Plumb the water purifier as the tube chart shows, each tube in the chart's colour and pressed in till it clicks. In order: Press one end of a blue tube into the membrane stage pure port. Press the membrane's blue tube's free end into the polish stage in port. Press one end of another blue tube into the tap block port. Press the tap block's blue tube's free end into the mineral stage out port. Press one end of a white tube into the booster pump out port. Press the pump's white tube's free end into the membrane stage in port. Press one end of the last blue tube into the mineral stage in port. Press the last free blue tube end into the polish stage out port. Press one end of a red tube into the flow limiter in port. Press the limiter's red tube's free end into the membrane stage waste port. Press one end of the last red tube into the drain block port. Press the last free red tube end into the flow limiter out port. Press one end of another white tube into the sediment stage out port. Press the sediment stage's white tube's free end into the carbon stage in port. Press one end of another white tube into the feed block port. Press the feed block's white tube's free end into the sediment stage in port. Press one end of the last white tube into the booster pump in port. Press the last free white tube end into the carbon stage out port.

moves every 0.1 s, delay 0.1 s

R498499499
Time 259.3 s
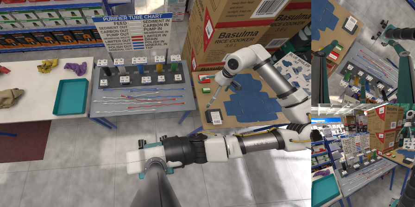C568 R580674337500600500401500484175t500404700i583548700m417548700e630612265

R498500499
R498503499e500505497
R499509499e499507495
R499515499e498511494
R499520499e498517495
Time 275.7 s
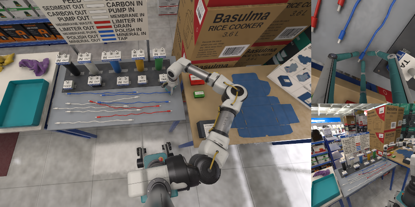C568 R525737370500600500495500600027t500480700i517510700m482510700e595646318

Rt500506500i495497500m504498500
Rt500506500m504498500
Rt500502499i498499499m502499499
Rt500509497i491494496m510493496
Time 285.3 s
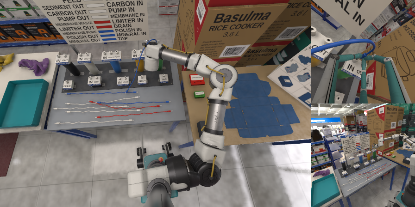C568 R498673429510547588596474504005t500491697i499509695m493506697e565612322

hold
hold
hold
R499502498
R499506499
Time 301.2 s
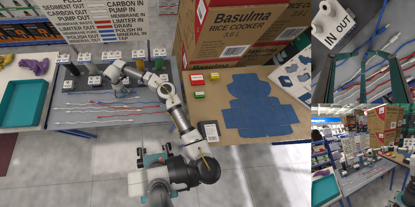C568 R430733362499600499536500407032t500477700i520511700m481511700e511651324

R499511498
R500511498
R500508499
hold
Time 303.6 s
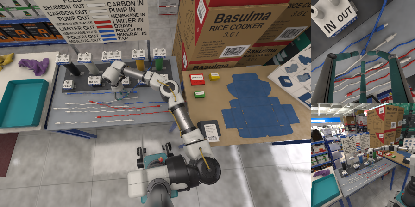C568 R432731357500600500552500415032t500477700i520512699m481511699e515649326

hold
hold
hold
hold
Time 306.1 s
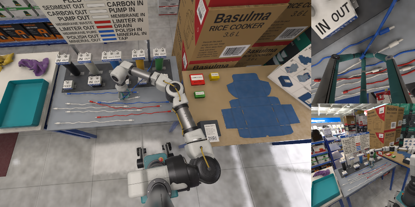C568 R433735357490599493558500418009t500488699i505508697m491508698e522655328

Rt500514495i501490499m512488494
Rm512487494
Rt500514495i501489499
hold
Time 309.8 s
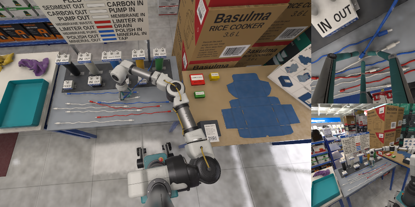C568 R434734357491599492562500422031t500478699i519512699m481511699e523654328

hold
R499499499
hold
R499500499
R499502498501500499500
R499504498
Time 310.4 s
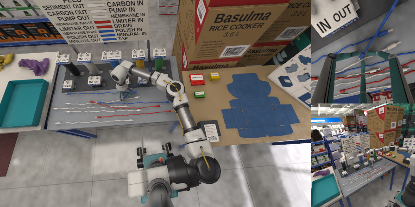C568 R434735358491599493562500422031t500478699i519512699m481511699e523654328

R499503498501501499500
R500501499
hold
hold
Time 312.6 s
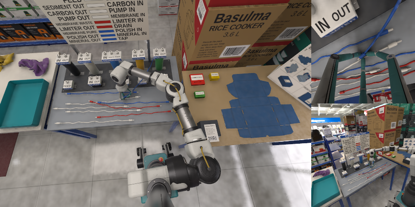C568 R434736358492599493561500421017t500485700i516509699m490506700e522654328

Rt500521492i476486490m526485487
Rm523485488
hold
Ri484488492
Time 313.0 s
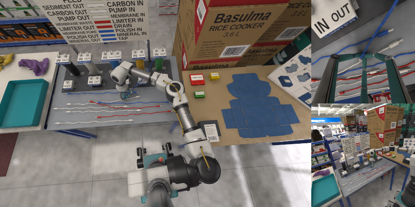C568 R434736358492599493561500421006t500487699i507507697m499506697e522654328

hold
hold
hold
R499482498502499500500t500521492i482487491m519483489
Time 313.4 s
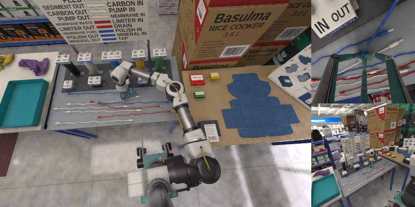C568 R434736358492599494561500421006t500487699i507507697m499506697e522654328

R500464497503497500500i481487490m520483488
R503445493505496500500t500522492m520482488
R507437487507495500500
R514436477508494500500
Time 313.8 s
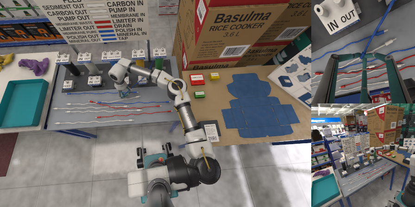C568 R435724357492600497564503423006t500487699i507506697m500506697e524649328

R520442470509494500500
R517460474506495500500
R510479484
hold
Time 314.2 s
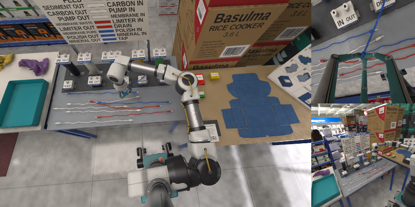C568 R440707350491599506568511428006t500487699i507506697m500506697e534636330

hold
hold
hold
hold
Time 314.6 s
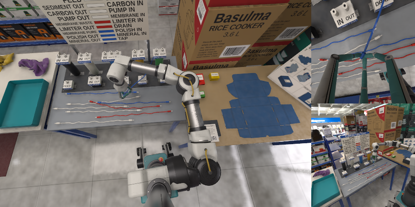C568 R441706349491599506569510428006t500487699i507506697m500506697e535635330

R499499499
R498499499
hold
hold
hold
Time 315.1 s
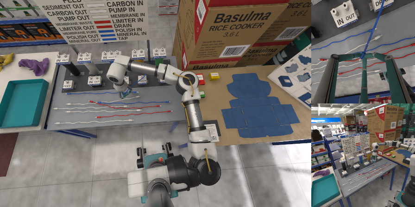C568 R440706349491599506569510428006t500487699i507506697m500506697e534635329

hold
R506487490503498500500
R513475480506496500500
R520462471508495500500
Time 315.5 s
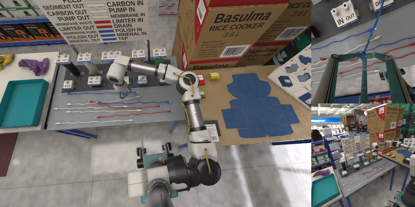C568 R441705347491599507569511429006t500487699i507506697m500506697e535635329

R522457466509494499500
R523455465509494499500
R523455464509493499500
R524455464509493499500t500515494i480491491m520486489
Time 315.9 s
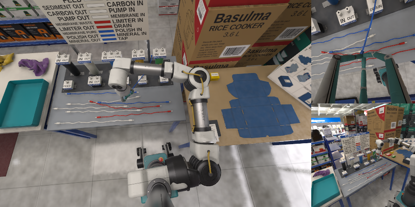C568 R448691338490598517574518435000t500495696i508501696m500503697e543625328

R524455464509493498500t500515494i479491491m521485488
R523456466509494498500t500494504i503506504m495499503e518465487
R516468474506495498500t500497504i500506504m496497503
Rt500499502i499505503
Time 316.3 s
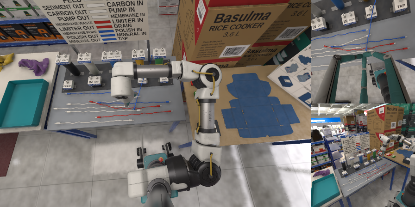C568 R456676327490596527579524444001t500493698i509501698m499504698e550614325

R502494495501499499500t500505500i496500500
Rt500506500i495497500
Rt500505500
R499499498i495497500
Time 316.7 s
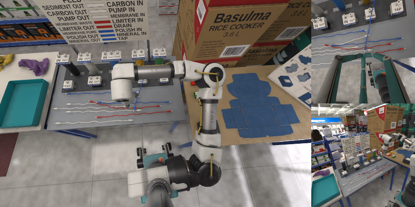C568 R458674325490595528580524445000t500494701i507504700m496503700e551610323

Rt500507497i493496497m507495497
Ri494497497
Rm506495497
Rt500507498i493496497m507494497
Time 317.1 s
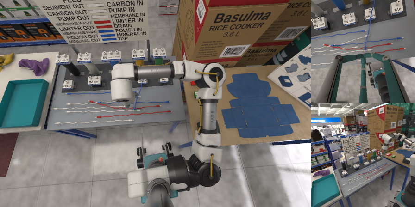C568 R458674325490595528580524445000t500495700i506504700m497504700e551610323

hold
hold
Rt500506497i494496497m506495497
hold
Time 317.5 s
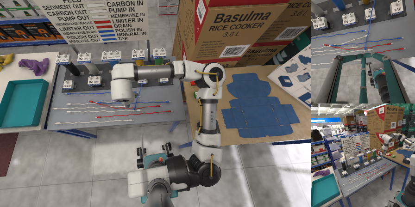C568 R458674325490595528580524445000t500495700i506503700m497504700e551610323

hold
hold
hold
Rt500505498
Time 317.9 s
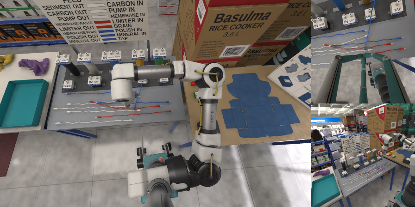C568 R458674325490595528580524445000t500495700i506503700m497504700e551610323

hold
Rm506496497
hold
hold
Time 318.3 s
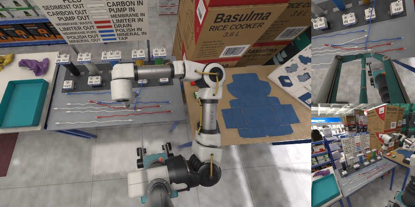C568 R458674325490595528580524445000t500495700i506503700m497504700e551610323

hold
hold
hold
Rt500505498
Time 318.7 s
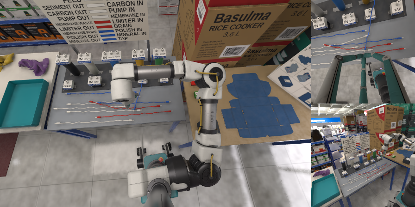C568 R458674325490595528580524445000t500495700i506503700m497504700e551610323

Rm505496498
hold
hold
hold
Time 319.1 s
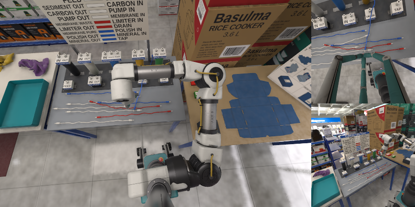C568 R458674325490595528580524445000t500495699i506503700m497504700e551610323

hold
hold
hold
hold
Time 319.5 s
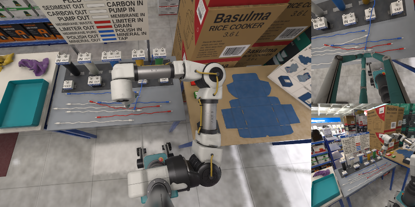C568 R458674325490595528580524445000t500495699i506503700m497504700e551610323

Rt500504498i495497498m505497498
hold
hold
hold
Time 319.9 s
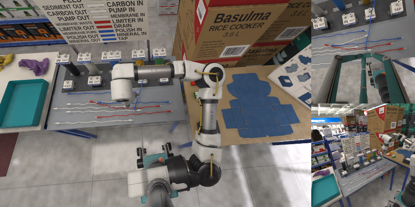C568 R458674325490595528580524445000t500495699i506503700m497504700e551610323

hold
hold
R499501499
R498514499499497498500t500502499i497498498m502498498
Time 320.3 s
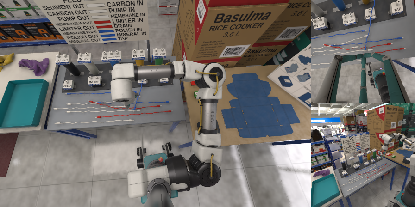C568 R458674325490595528580524445000t500495699i506503700m497504700e551610323

R497529499497495496500t500492500i504503499m494503499
R495548499496492494500t500483500i512507500m485508500
R494559500495490493500t500483501i514508501m483510501
R494566499494489492500i510506501m489506501
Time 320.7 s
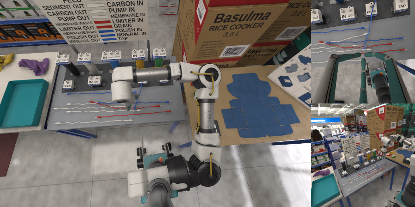C568 R457684325493597524584519449020t500482699i514507699m487509699e549614325

R494568499493488492500t500497500
R493569499493488492500i500501500
R493568499493488493500m500499500
R494559499494489494500t500501500
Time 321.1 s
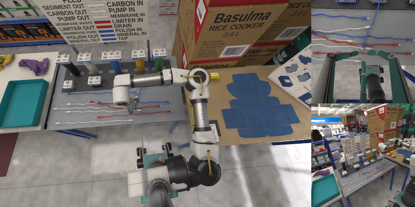C568 R455707325500599516592507460034t500476699i520512700m480513700e544627329

R496548499495491496500
R498529499
R499514499499498499500m501499500
hold
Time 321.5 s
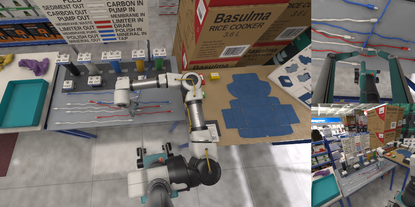C568 R455722324503599511595500469033t500477699i520512700m480512700e540638330

hold
hold
R500503505496499501500
R501506511491499502500
R503510517487499504500
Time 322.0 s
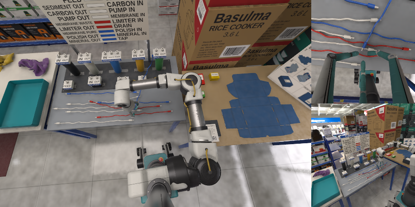C568 R455723325503599510595500469032t500477699i520512700m481511700e540639331

R504511519485499505500
R504512519485499505500
R504513519486499505500
R502516515489499504500
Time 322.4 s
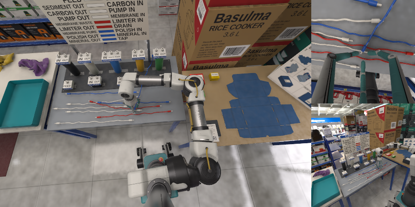C568 R456727330498600494595500470032t500477699i520512700m481511700e545646331

R501519509493499502500
R500514503
hold
hold
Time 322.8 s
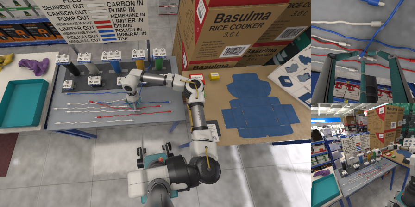C568 R456733333495598483596500471032t500477699i520512700m481511700e547653331

hold
R499500499
hold
R499502499500499500500
R500506499499498500500
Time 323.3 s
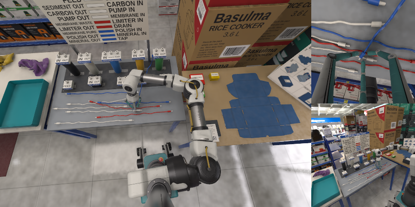C568 R456733333495599483596500472032t500477699i520512700m481511700e547653331

R500507499499497500500
hold
R499502500
Re500498500
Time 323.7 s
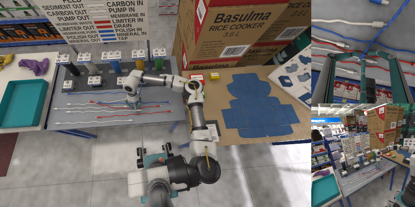C568 R456735333496598482597500474032t500477699i520512700m481511700e547655331

hold
Ri500499500
Ri500499500
Rt500502500i498498500m503498500
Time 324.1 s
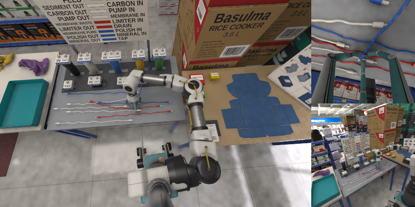C568 R456736333496598482597500474032t500477699i519512700m481511700e546654331

Rt500505500i496497500m505497499
Ri496497500m505497499
Rt500505500i495498500m505497500
Rt500505500i495498500
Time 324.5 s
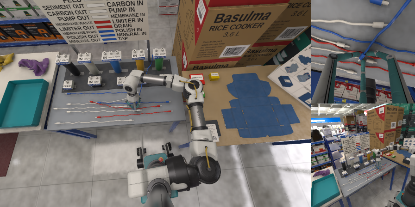C568 R456736333495598482597500474023t500481699i516509700m485509699e547654331

Rt500505500i495498500m504497500
Rt500505500i495497500m505497500
Rt500506500i495496500m505497500
Rt500501499i495496499m506497499
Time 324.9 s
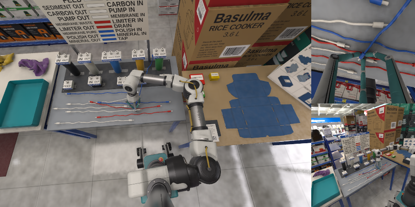C568 R456735333495598482597500474016t500483700i511508700m489507700e547654331

Rt500501499i494495499m507496499
Ri493495499m507496499
Rm507496499
Ri496497498m504498498
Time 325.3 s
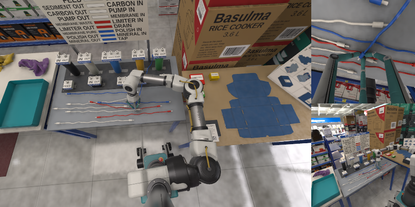C568 R456735334495598482597500474013t500483700i509506701m490505701e547654331

Rt500510497i487492494m513492494
Rt500517494i478487489m522487489
Rt500522492i473483486m528484486
hold
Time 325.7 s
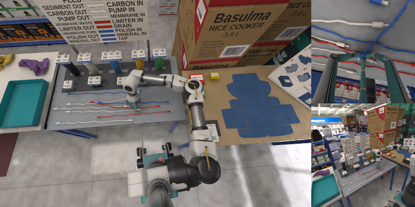C568 R456735333496598482597500474009t500485699i507506700m492505700e547654331

hold
R499491499t500523491i472482484m530482484
R500481499501500500500t500526490i468479481m534480481
R503470503502499500500t500527489i467479480m535479480
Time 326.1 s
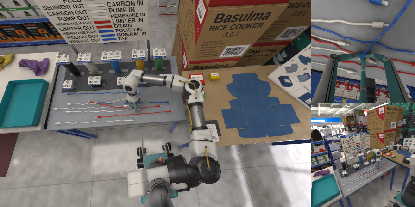C568 R456734333496598482597500474007t500486698i506505700m493505700e547654331

R507464506503497500500
R510461511504496499500
R513461513504495499500
R513462514504494498500
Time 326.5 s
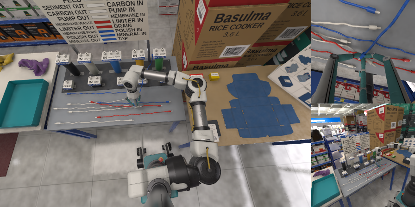C568 R459723336496599486597500477007t500486698i505506700m494505700e549648331

R512466512504495498500
R507476508503496499500
hold
R501495501
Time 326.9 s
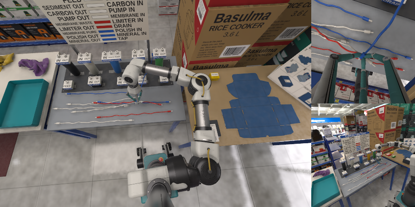C568 R463713340498599489598500483007t500486698i505506700m494505700e551641331

hold
hold
hold
hold
